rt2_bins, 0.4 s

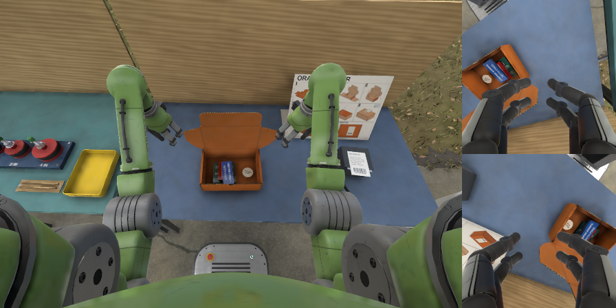R 495 -217 1026, 4 6 -100, -49 87 3, 58, tips 19 -37 146, 18 37 146, -18 37 146, -18 -37 146. L 495 219 1031, 10 -10 -99, 47 88 -4, 26, tips 18 21 146, 18 -21 147, -18 -21 147, -18 21 147. Base. Head 0 60. Camera 99 0 1596, 50 0 -87, 0 -100 0

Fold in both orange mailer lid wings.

0 166 147 136 127 126 221 198 128 138 128 128 118 128 128 118 128 128 137 128 164 110 132 135 136 30 203 128 128 128 128 128 128 128 128 128 128 128 128 128 128 128 128 128
